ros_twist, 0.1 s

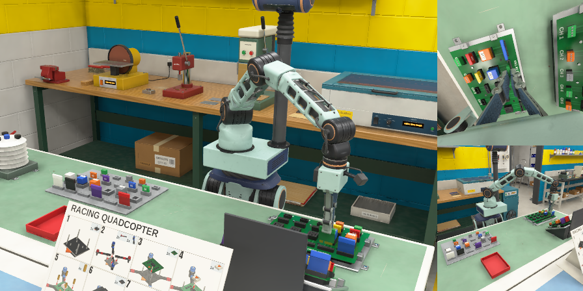R 407 495 101, -1 -1 -100, 100 2 -1, 6. Base. Camera 1628 828 744, -83 -47 -32, -50 87 2

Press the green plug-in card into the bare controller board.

twist: {linear: {x: -0.002, y: 0.004, z: -0.005}, angular: {x: 0.00, y: 0.00, z: 0.00}}
gripper: {position: 0.000}
cmd_vel: {linear: {x: 0.000, y: 0.000}, angular: {z: 0.00}}
